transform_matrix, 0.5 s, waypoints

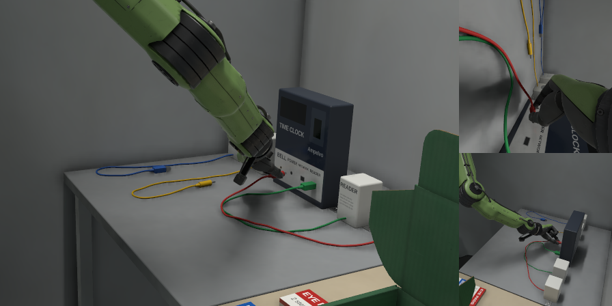R 388 -583 52, 48 -64 -59, 79 61 -2, 1, tips 14 35 124, 16 58 125, 6 45 63, -10 43 56. Base. Camera -923 -533 484, 96 3 -29, 5 -100 4
matrix: -0.376 0.790 0.484 0.388 0.461 0.612 -0.642 -0.583 -0.804 -0.019 -0.595 0.052; gripper: 0.001; thumb: 0.014 0.035 0.124; index: 0.016 0.058 0.125; middle: 0.006 0.045 0.063; ring: -0.010 0.043 0.056
base: 0.000 0.000 0.000

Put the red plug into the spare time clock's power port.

matrix: -0.375 0.816 0.439 0.390 0.478 0.577 -0.662 -0.586 -0.794 -0.038 -0.607 0.053; gripper: 0.000; thumb: 0.015 0.043 0.121; index: 0.017 0.050 0.123
